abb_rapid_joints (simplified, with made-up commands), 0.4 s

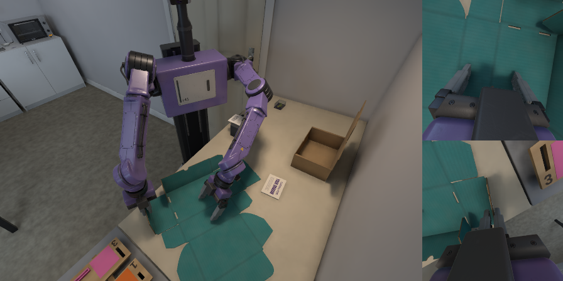R joints 132 -7 -21 90 38 -54 -19, 544 -342 66, 1 -5 -100, 13 -99 5, 11. L joints 94 -4 58 53 -29 -52 -32, 590 -123 20, 6 -50 -86, -99 -12 0, 94. Torso joints 690. Base. Camera 976 -211 725, -70 22 -68, 35 93 -6
T_ROB_R: MoveAbsJ [131.6,-7.2,-20.6,89.9,38.3,-54.0,-18.9], v10, fine, tool0;
T_ROB_R: g_MoveTo 10.8;
T_ROB_L: MoveAbsJ [94.5,-3.6,58.0,52.6,-28.8,-51.7,-32.4], v10, fine, tool0;
T_ROB_L: g_MoveTo 93.8;
Set_torso [690.0];
Set_base [0.0,0.0,0.0];

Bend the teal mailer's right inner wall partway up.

T_ROB_R: MoveAbsJ [131.1,-12.3,-21.3,91.1,37.0,-51.6,-16.3], v60, fine, tool0;
T_ROB_R: g_MoveTo 10.4;
T_ROB_L: MoveAbsJ [92.6,-5.0,57.6,50.2,-29.0,-51.6,-32.9], v30, fine, tool0;
T_ROB_L: g_MoveTo 94.0;
Set_torso [689.1];
